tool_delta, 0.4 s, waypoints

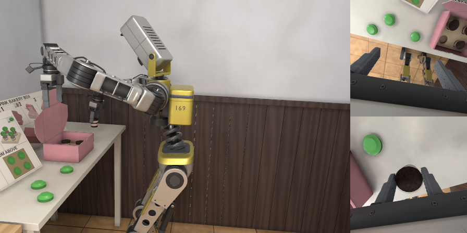R -475 482 1749, -20 98 4, 19 0 98, 50. L -500 267 1221, 0 100 0, 4 0 100, 110. Base. Camera 602, 1 24 97, 100 -4 0

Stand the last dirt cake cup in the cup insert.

R488358466501500494490 L500500500 B500500500
